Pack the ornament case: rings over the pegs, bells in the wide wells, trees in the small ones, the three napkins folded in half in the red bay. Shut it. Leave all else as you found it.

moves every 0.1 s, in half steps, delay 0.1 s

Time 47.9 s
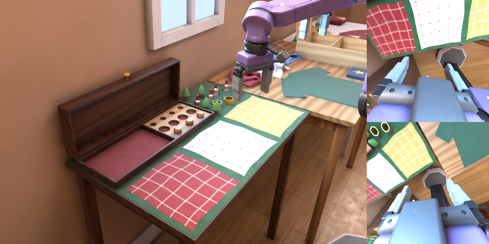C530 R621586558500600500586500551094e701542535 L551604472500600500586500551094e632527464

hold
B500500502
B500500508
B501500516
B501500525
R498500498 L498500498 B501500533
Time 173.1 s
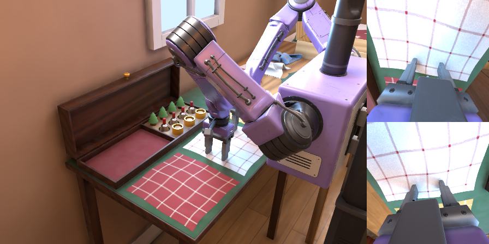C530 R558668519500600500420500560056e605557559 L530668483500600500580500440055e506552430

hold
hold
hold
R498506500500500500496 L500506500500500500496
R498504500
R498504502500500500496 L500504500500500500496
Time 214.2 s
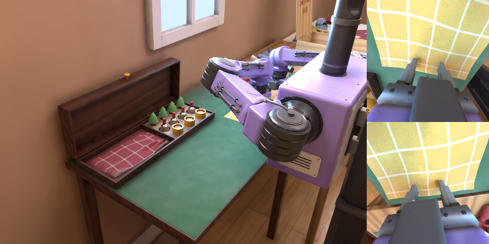C530 R600667575500600500420500560056e682612555 L573667540500600500580500440056e527590472

R500512500 L500512500
hold
hold
hold
R500504500500500500496 L500504500500500500496
hold
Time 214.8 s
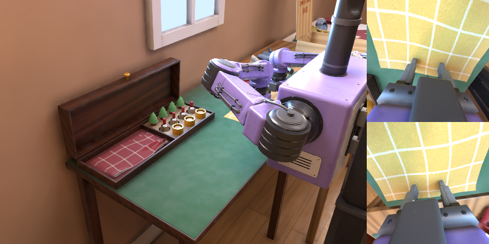C530 R600668575500600500420500560056e682612556 L572668540500600500580500440056e528591472

L500504500500500500496
R498504500500500500496
L500506500500500500496
R498504500500500502496
L500504500500500500496
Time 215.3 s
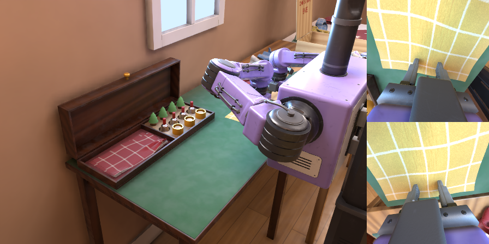C530 R600668575501600500420500560049e681611556 L573668540500600500580500440046e528591472

R500504500500500500496
L498504502500500500496
R498504500500500500496
L498506502500500500496
R500504500500500502496
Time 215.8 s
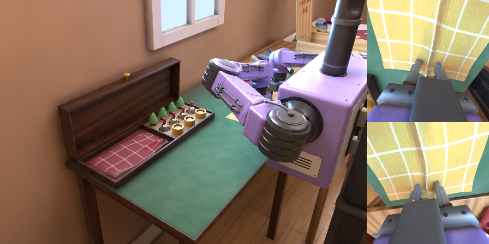C530 R600668575501600500420500560038e682611556 L573668540500600500580500440039e528591472

L500504500500500500496
R500504502500502500496
L500504500500500500496
R498504502500500500496
L498506502500500500496
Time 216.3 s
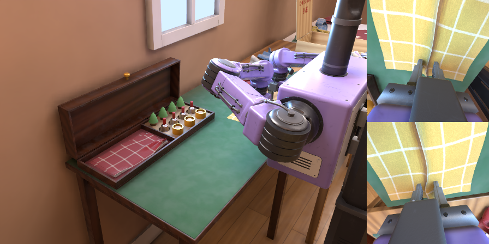C530 R600668575500600500420500560030e682612556 L573668539500600500580500440028e528590472

R498504502500500500496
L498504502500500500496
R500504502500500500496
L500504500500500500496
R500504500500500502496
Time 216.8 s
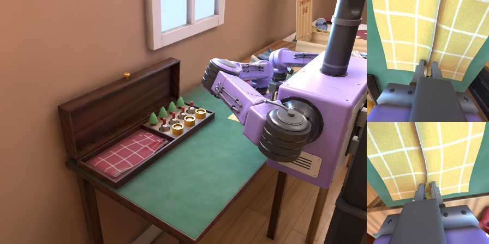C530 R600668575500600500420500560019e682611556 L573668540500600500580500440017e528590472

L500506500500500500496
R500504500500500500496
L498504502500500500496
R500504502498500500497
L498506502500500500497
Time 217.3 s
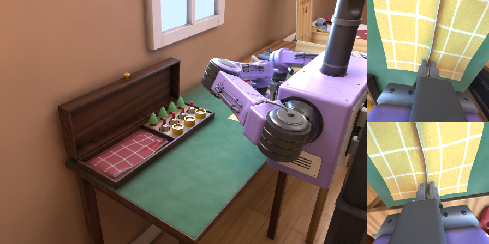C530 R600668575500600501420500560011e682612556 L573668539500600500580500440010e528590472

R500504502498500500497
R500504500500500500500 L500504500500500500497
hold
hold
R500504500500500500497
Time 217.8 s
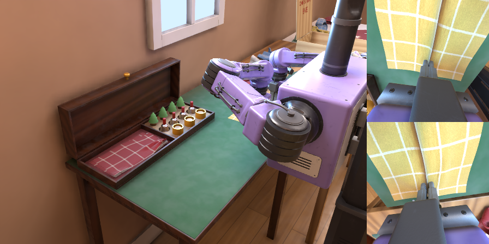C530 R600668575500600500420500560008e682612555 L573668540500600500580500440002e528590472

hold
R500504502500500500497 L500506500500500500506
hold
hold
R502504502498500500506
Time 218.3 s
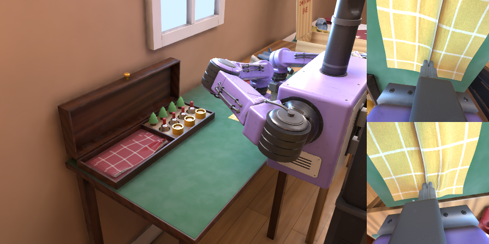C530 R600668575500600500420499560002e682612555 L573668540500600500580500440002e528590472

hold
hold
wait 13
R500504502500500498504 L500504500500500500504
hold
hold
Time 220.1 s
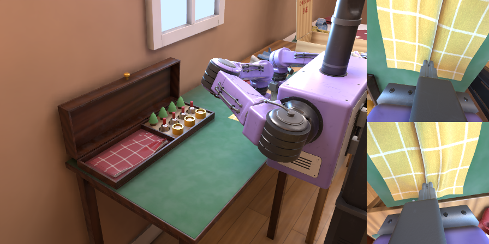C530 R600668575500600500420500560002e681611556 L573668540500600500580500440002e528590472

R502502500
R500498502 L500498500
R500490502 L500492500
R500480502 L500482500
R500470500 L500472500
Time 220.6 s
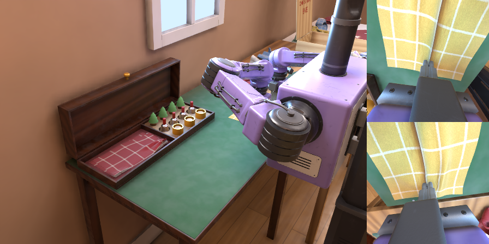C530 R600667575500600500420501560002e681611556 L573667540500600500580500440002e528590472

R500464500 L500464500e496490498
R498458500 L498458500
R498452500 L498450500
R498444500 L498444500
R498436500 L500438500
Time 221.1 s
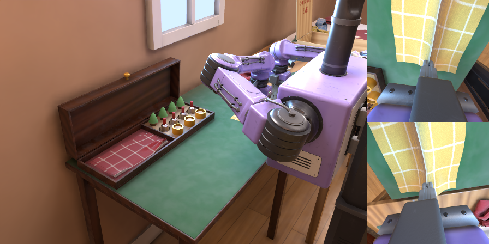C530 R600657575500600500420500560002e681610556 L572658540500600500580500440002e527585471

R498430502 L500430500
R498424502 L498424500e501466492
R494420499 L494418497e497466490
R483420486 L485420487
R471428471500500500500 L473426471
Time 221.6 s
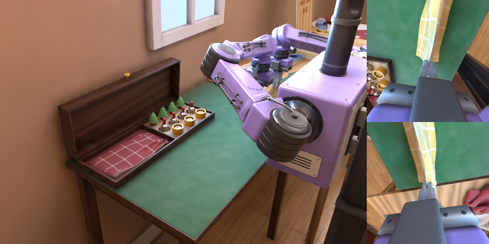C530 R599641575500600500420500560002e679605560 L571641539500600501580500440002e526577469

R456448454502500502500 L456448454
R445470441 L443470440500500502500e437470448
R438486432502500502500 L436486432500500502500e429480441
R434494429 L434494429500500502500e430486437
R435496427502500504500 L434498429500500502500e434488433
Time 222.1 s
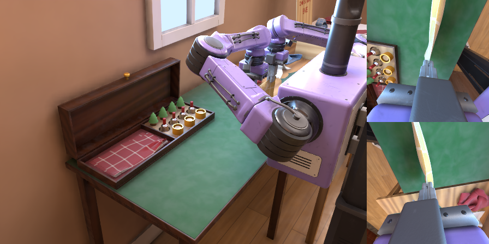C530 R589634565499600501420499560002e672598565 L562634529499600501580502440002e516571460

R434496429 L435498427502500504500e438490432
R435496427 L435498427e441492428
R435498427500500504500 L435498427e445494424
R433498427 L433498427500500502500e449496421
R432498429502500504500 L433498427500500502500e453498419
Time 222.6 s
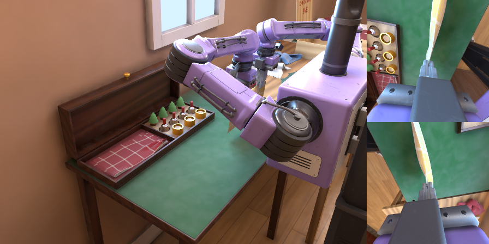C530 R574633548497600502420497560002e655583572 L546633512497600503580504440002e501569442

R434496429 L435498427500500504500e456502415
R434496429502500504500 L435498427
R435498427 L434498429500500502500
R432498429502500504500 L434498429502500502500
R432498429 L434498429e473514407
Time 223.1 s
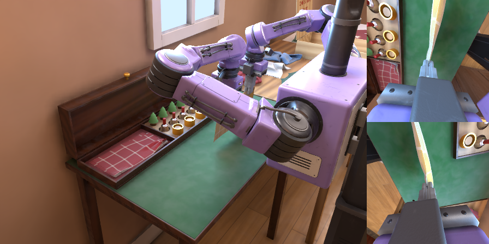C530 R561633534496600504420495560002e639573573 L534633498496600504580506440002e494569427

R432496429502500504500e403464481 L435496427502500504500e477518405
R435496427e404470477 L435496427e485522406
R434496429500500504500e406474471 L436496430e491520403
R434496429500500504500e409476465 L436496430500500502500e495522403
R432496429502500504500e411478459 L436498430e501524404
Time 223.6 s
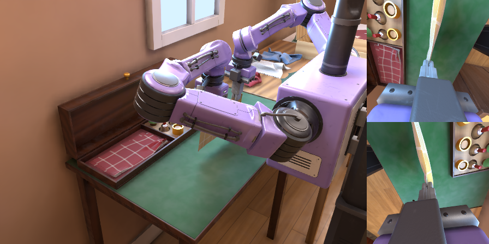C530 R546632517494600505420492560002e613563567 L518632481494600505579508440002e489574401

R432496429502500504500e412482453 L434498429500500504500e507528402
R432496429502500504500e416484450 L434498429502500504500e513530405
R432496429e421488446 L434496429e517532405
R432496429502500504500e423490444 L436496430e523534408
R432498429e427494441 L436496430500500502500
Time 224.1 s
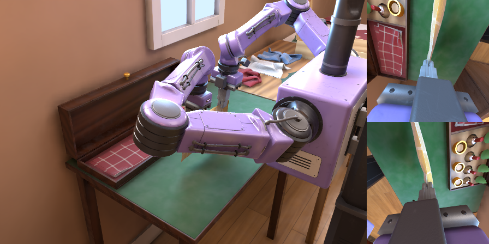C530 R532631502493600506421490560002e595560555 L504631466492599507579510440002e492581380

R432496429502500504500e430496437 L436496430500500504500
R434496429502500504500e434500435 L434496429502500504500
R432496431501500506500e438504434 L434496429
R428496437503500506500e442506432 L430496435503500506500
R421496444505500509500e446508431 L423496442505498509500
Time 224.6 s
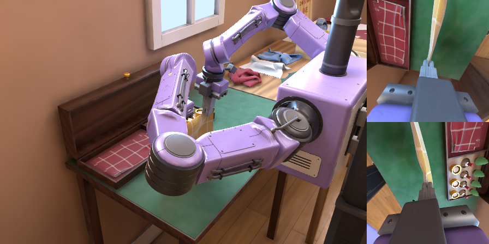C530 R518630486490599508421487560002e581560541 L490630451490599508579513440002e499588363

R413496464509500513500e452512435 L415496462507498513500
R405496483510498517500 L409498481509500513500
R403496509510500517500 L407498505511500515500
R403496529510500517500 L407498525510500517500
R407498543512500519500e478522478 L412496540512500517500
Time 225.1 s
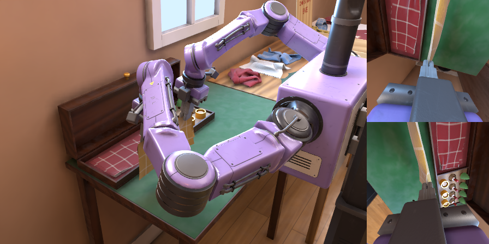C530 R501630482482597514422478559002e573562530 L473630446482597514578523441002e503592359

R413496550514500519500e481524484 L417496548514500519500
R419496553514500519500 L421496551514500519500
R423496553516500520500 L425498551514500519500
R425496551516500522500 L429498549516500520500
R429498551516500522500 L433500548516500520500
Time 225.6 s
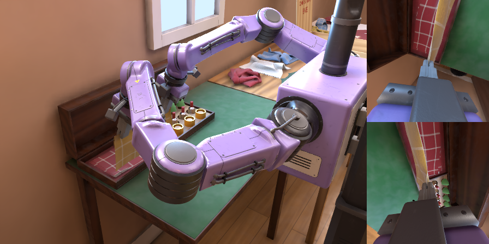C530 R483629491470593523426462556002e569567526 L455629456470593522574538444002e499590364

R433500548514500519500e487524491 L438500544514500519500
R439504546511498515500 L442502543511500515500
R444506543509500513500 L448504541509500513500
R448506543507500511500 L452508540509500509500
R454506538507500509500 L456508536507500509500
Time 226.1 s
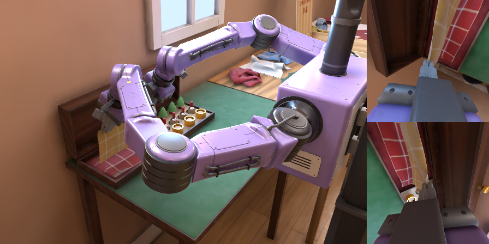C530 R468630501459586531431449552002e565573522 L441630466459586530569551448002e495589371

R458506536507500509500 L461508532507500509500e485508527
R463508531507500509500 L465508531507500509500
R465508529507500509500 L467506529507500509500
R469506525507500509500 L469506525505500509500
R472506521505500507500 L474506522505500507500
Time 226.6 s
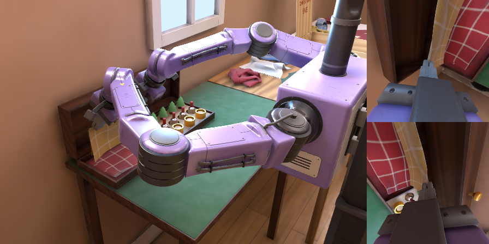C530 R460632508454582535435443549002e563578519 L433632472454582534565557451002e492590376

R476504520503500506500 L476506518505500507500
R478504518503500506500 L480504516
R483504514 L483504514504500504500
R487504511504500504500 L487502511
L491502507502500502500
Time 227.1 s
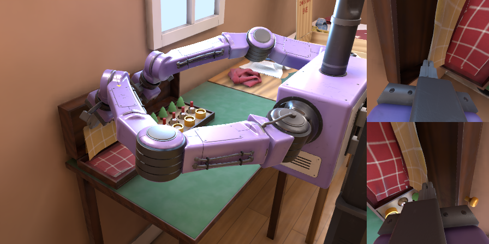C530 R456633511452580536437439548002e562580517 L429633475452579537563561452002e491590378

hold
R500498502
hold
hold
hold
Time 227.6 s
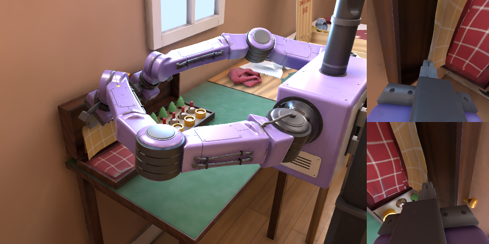C530 R455633512451579537437438547002e562581517 L428633476451579537563561453002e490590379

R500500500
hold
hold
hold
hold
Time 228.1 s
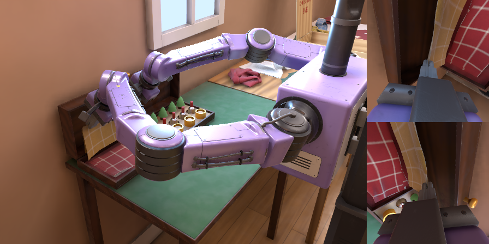C530 R455633512451579537437438548002e562581517 L428633476451579537563561453002e490590379

hold
R498506502 L498504502
R496512502 L496512504
R496520502 L496520504
R496524500 L498526502
R504526496 L505526494
R513526491e501504514 L513526489
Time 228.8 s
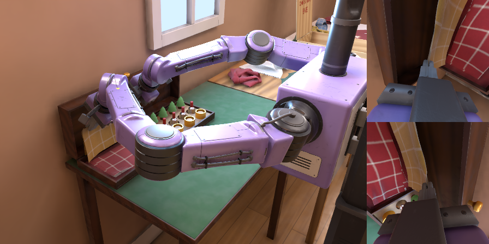C530 R454636512451579537437438548002e561583516 L427636476451579537563561452002e490591380

R519524488 L519524486
R522524484 L522524484
R522524484 L522524484
R522526484 L522526484
R522526484 L522526484
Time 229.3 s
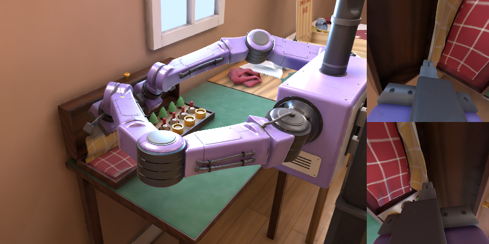C530 R458642509451579537437438548002e562582519 L431642473451579537563561453002e492592375

R524526484 L522524484
R522524484 L522524484
R522524484 L522524484
R522524484 L522524484
R522524484 L522524484
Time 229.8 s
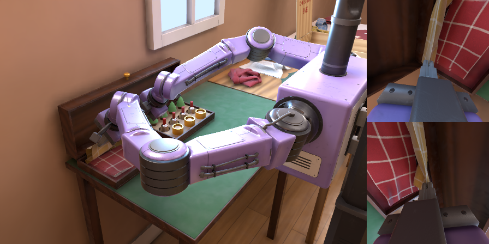C530 R462647506451579537437438547002e562581520 L435647470451579537563561453002e493594372

R524524484500500498500e501502506 L522526484
R524524484 L522526482
R524526482498500498500 L524526482498500498500
R522524482498500498500 L524524482
R522524482496500498500 L524522484498500498500
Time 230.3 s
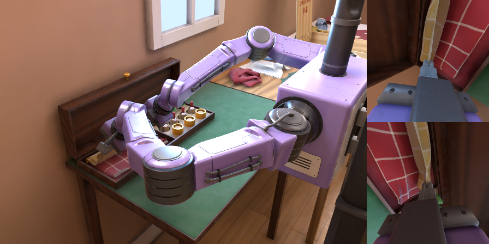C530 R467652502451579537437439548002e563580521 L440653466451579537563561452002e496595368

R524524482496500496500 L522522482496500498500
R524522484 L522522484
R522520484498500496500 L522522484496500496500
R519518486 L519518486
R517518488498500498500 L517516488
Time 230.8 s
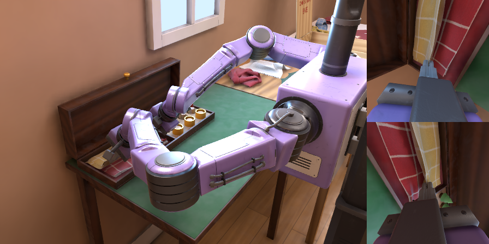C530 R472657499453581535436441549002e563580521 L445658463453581535564559451002e497596365

R515514489498500498500 L515514489498500498500
R511512491 L513512491
R509508495 L509508495
hold
hold
